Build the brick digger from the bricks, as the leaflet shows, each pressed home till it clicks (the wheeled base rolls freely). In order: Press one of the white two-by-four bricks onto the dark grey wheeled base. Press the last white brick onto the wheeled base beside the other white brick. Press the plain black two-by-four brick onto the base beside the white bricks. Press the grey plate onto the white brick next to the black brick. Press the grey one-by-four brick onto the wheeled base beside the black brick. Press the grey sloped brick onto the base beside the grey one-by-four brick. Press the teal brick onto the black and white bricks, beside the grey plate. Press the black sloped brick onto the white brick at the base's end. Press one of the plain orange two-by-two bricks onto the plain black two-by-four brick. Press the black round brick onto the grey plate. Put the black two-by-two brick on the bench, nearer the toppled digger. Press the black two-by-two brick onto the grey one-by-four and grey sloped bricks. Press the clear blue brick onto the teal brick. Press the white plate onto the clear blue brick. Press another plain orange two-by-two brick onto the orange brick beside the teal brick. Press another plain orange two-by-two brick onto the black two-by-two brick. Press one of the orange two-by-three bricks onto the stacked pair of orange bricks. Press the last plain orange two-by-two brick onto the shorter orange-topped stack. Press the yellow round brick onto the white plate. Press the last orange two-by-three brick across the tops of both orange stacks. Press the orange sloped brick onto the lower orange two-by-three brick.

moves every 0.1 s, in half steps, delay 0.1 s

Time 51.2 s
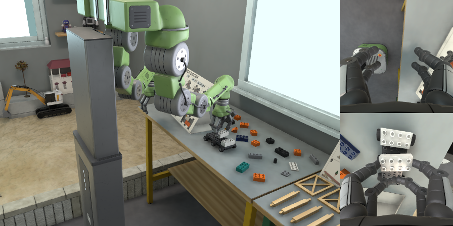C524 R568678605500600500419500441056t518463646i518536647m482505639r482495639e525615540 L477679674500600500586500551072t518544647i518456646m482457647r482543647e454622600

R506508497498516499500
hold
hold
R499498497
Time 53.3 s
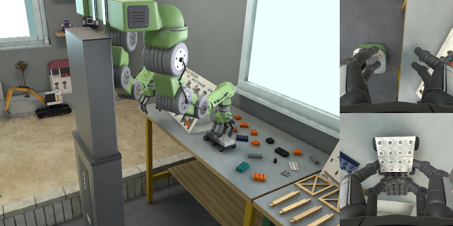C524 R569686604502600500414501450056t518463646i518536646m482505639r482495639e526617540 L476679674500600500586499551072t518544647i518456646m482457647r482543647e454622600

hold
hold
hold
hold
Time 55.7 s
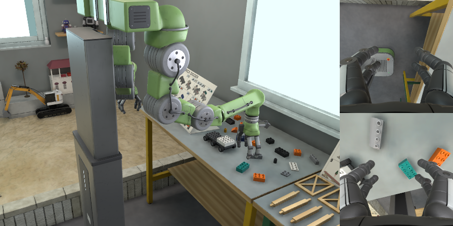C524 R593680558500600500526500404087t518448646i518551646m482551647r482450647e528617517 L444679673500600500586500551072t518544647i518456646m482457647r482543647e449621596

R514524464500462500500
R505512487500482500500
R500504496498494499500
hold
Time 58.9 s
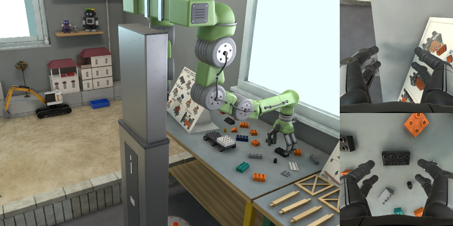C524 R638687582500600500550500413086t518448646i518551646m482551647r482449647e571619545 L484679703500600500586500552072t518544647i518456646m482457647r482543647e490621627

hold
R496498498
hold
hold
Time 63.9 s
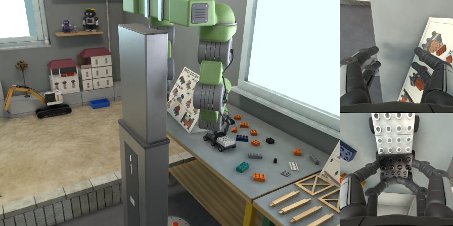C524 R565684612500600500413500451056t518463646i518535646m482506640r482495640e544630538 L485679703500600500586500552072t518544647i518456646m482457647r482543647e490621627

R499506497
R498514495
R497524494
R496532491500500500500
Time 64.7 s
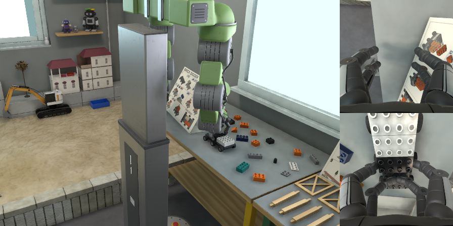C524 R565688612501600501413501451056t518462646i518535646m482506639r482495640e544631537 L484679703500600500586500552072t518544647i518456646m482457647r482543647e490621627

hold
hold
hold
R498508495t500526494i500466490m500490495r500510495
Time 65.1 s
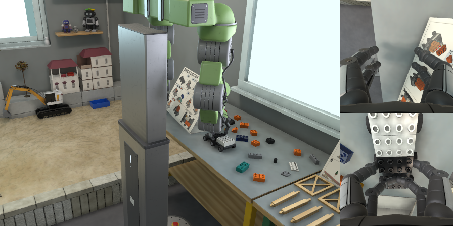C524 R565688612501600501413502451056t518462646i518535646m482506639r482495640e544631537 L484679703500600500586500552072t518544647i518456646m482457647r482543647e490621627

R499500497t500509499i500488499m500496499r500503499
R498500499t500499500i500500501m500501500r500499500
R498500499t500499500i500501500r500499500
Rt500498500i500501500m500502500r500499500
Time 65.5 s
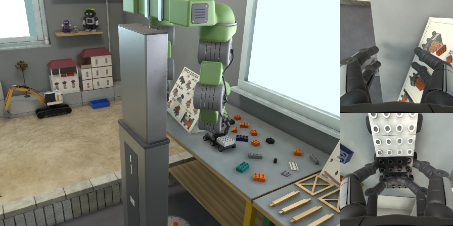C524 R565687612501600500413501451059t518461646i518536646m482506640r482494640e544631538 L485679704500600500586500552072t518544647i518456646m482457647r482543647e490621627

R499494497t500498500i500501500m500502500r500498500
R499478497t500495500i500505500m500509502r500492502
R501464498t500489500i500510500m500524505r500476505
R499458497t500491500m500531505r500469505
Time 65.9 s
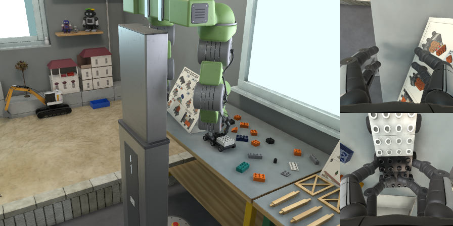C524 R565686612500600501413501451064t518458646i518538647m482510641r482491641e544631537 L485679703500600500586500552072t518544647i518456646m482457647r482543647e490621627

R499462497t500496500i500504500m500526504r500473504
R499476497t500502500i500499500m500516502r500483501
R499490497t500504500
Rt500505500m500504500r500496500
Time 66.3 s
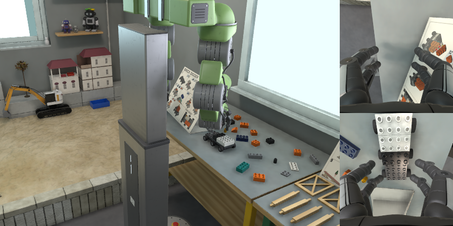C524 R565678612500600501413501451079t518450646i518546647m482540646r482460646e544628538 L485679703500600500586500552072t518544647i518456646m482457647r482543647e490621627

Rt500504500m500502500
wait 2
R501500498
R501502498
hold
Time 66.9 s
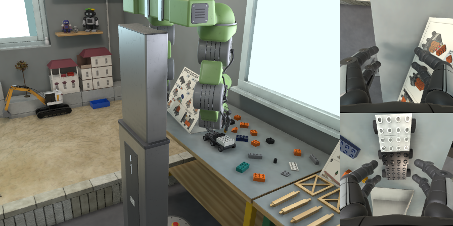C524 R565678612500600501413500451073t518455646i518544647m482544647r482457646e544628538 L485679703500600500586500552072t518544647i518456646m482457647r482543647e490621627

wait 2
Rt500499501i500501501m500502501r500498501
Rt500492502i500508502m500509502r500491502
Rt500482503i500519502m500519502r500480502
Rt500477501i500525500m500525500r500476500
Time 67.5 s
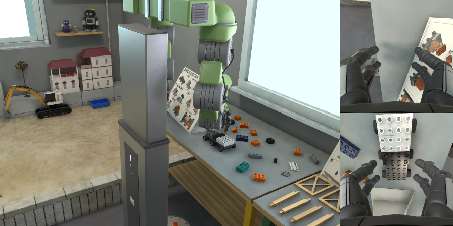C524 R565679612500600501413500451082t518450648i518549648m482549648r482451648e544628538 L485679704500600500586500552072t518544647i518456646m482457647r482543647e490621627

Rt500482499i500521498m500521498r500479498
Rt500488498
Rt500493498
Ri500502499
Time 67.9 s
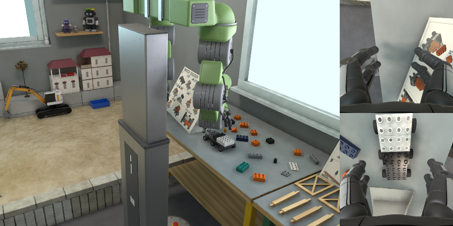C524 R565679612500600501413500451126t518428648i518572647m482573647r482428647e544628538 L485679704500600500586500552072t518544647i518456646m482457647r482543647e490621627

Rt500499500r500499500
R507492499500506500500t500507500i500495500m500495500r500505500
R520480501500514500500t500513500i500489500m500489500r500511500
R545474497500526500500i500488500m500489500r500511500
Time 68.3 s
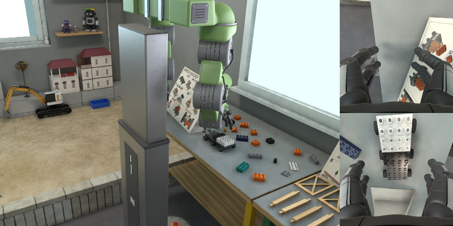C524 R566678612500600501412501453125t518430647i518570647m482570647r482430647e544628538 L485679703500600500586500552072t518544647i518456646m482457647r482543647e490621627

R576480486500538500500t500509499i500489499m500490499r500511499
R598490469500546500500t500506500i500489500m500490500r500511500
R605500452500546500500t500505500i500488500m500489500r500511500
R605506438500544500500t500505500i500488500m500488500r500512500
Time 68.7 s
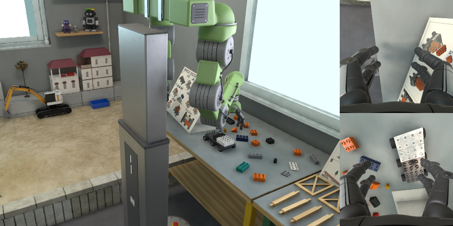C524 R582674608500600501402500479098t518442647i518556647m482556647r482444647e547627541 L485679704500600500586500552072t518544647i518456646m482457647r482543647e490621627

R603510430499542497500t500507500i500488497m500489499r500512498
R599512426499540497500t500508500i500488492m500489494r500512493
R593514420499538497500t500508499i500487486m500488488r500512487
R591516415498536499500t500508498i500488487m500487485r500512486
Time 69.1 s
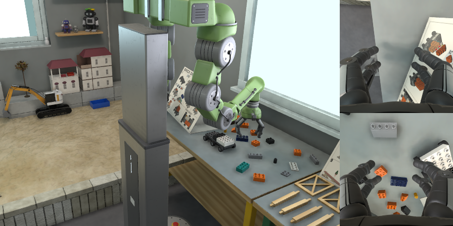C524 R603677594500600501400500509073t518450647i518539642m482541644r482460643e551628539 L485679703500600500586500552072t518544647i518456646m482457647r482543647e490621627

R587516413498536499500t500509494i500496493m500491489r500504493
R583518408499536497500t500509491i500497497m500496495r500504496
R579518404499538497500t500510488m500499499
R573520401498538499500t500511494i500497498m500498499r500504498
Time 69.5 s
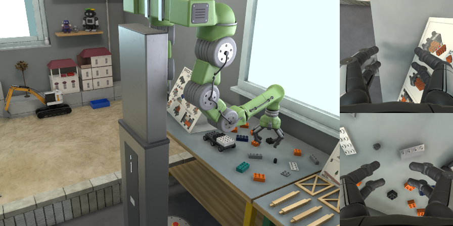C524 R621680576500600501406499534053t518462639i518531632m482530631r482468632e555629537 L485679703500600500586500552072t518544647i518456646m482457647r482543647e490621627

R566520397498540499500t500509500i500488495m500488496r500512495
R556522396499542497500t500498501i500500499m500500499r500500499e518500483
R542522400499542497500t500499495i500503501m500502501e512502482
R525522416498536499500t500500495i500504502m500504502r500496502e505502482
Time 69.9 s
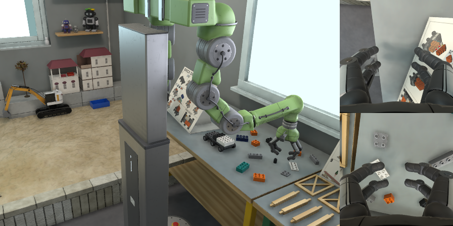C524 R634685555500600501420499560041t518469636i518525629m482525629r482474629e560630534 L485679703500600500586500552072t518544647i518456646m482457647r482543647e490621627

R506520438498528499500t500502496i500503501m500503501r500497501
R496514461498516499500
hold
hold
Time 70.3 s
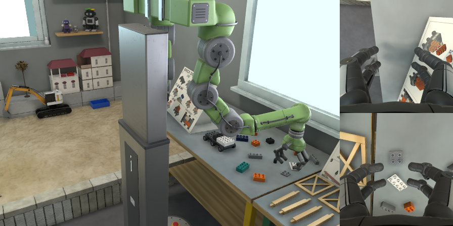C524 R636689544500600501432499573044t518470631i518530630m482529631r482470630e560630531 L485679703500600500586500552072t518544647i518456646m482457647r482543647e490621627

hold
hold
R499514497
R496528498
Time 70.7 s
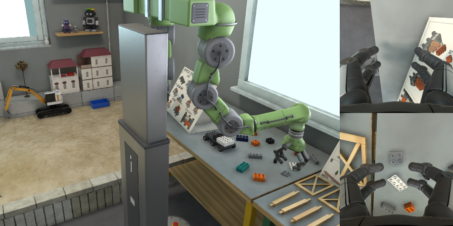C524 R636689544500600500432500573044t518470631i518530630m482530631r482470630e560630531 L485679703500600500586500552072t518544647i518456646m482457647r482543647e490621627

R496536498
R498534499
R498528499
R498520499
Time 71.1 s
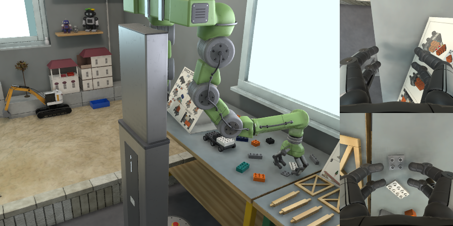C524 R636696544500600500431500573044t518470631i518530630m482530631r482470630e560632531 L485679703500600500586500552072t518544647i518456646m482457647r482543647e490621627

R498514499
R498510499
R499506497
hold
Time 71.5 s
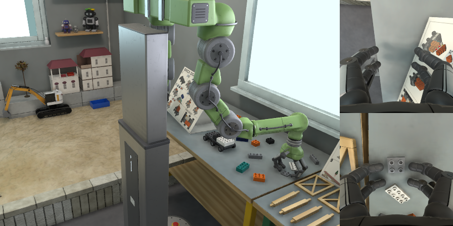C524 R636699544500600500431500573044t518470631i518530630m482530631r482470630e560633531 L485679703500600500586500552072t518544647i518456646m482457647r482543647e490621627

hold
R498500499
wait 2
Rt500507500i500495500m500495500r500505500
Rt500513500i500489500m500489500r500511500
Rt500512500i500488500m500488500r500512500
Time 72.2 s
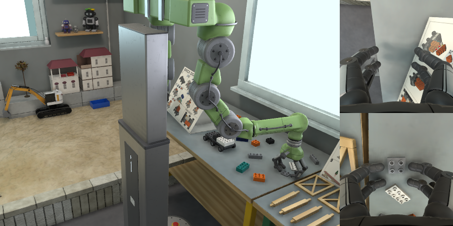C524 R636699544500600500431500573038t518473631i518528630m482528630r482472630e560633531 L485679703500600500586500552072t518544647i518456646m482457647r482543647e490621627

Rt500508500i500488500m500488500r500512500
Rt500495499i500498499m500499499r500501499
Rt500499497i500493496m500497497r500503497
Rt500503496i500489493m500494495r500506495
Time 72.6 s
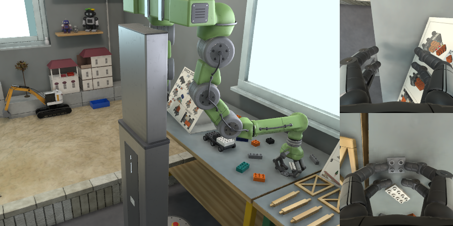C524 R636699544500600500432500573028t518477631i518522631m482518630r482482630e560633531 L485679703500600500586500552072t518544647i518456646m482457647r482543647e490621627

Rt500507496i500489494m500491495r500509495
Rt500508497i500489496m500492497r500508497
Rt500510497i500487496m500493499r500507499
Rt500511496i500486495m500494499r500505499
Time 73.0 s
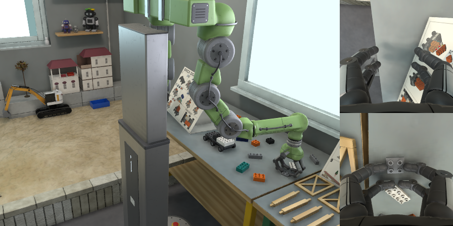C524 R636699544500600500432500573026t518478629i518520629m482509625r482491625e560633531 L485679703500600500586500552072t518544647i518456646m482457647r482543647e490621627

Rt500511496i500485495r500504500
hold
hold
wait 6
R498486504500502500500
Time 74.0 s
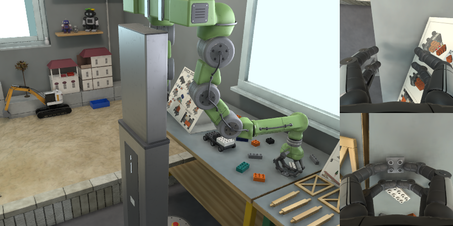C524 R636699544500600500431500573025t518478631i518520631m482506626r482493626e560633531 L485679703500600500586500552072t518544647i518456646m482457647r482543647e490621627

R497466514500504500500
R486450538501506498500i500484492
R472446565500508500500
R454454582500508500500
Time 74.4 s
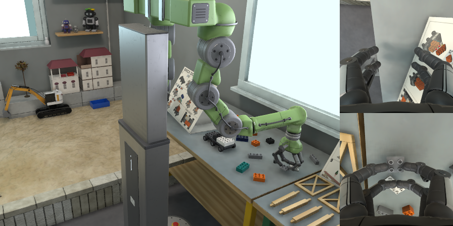C524 R634691549501600500434500575024t518479631i518519631m482506626r482493626e559632532 L485679703500600500586500552072t518544647i518456646m482457647r482543647e490621627

R442462591500508500500
R430472592502508501500
R426478592501508503500
R421484589501508503500
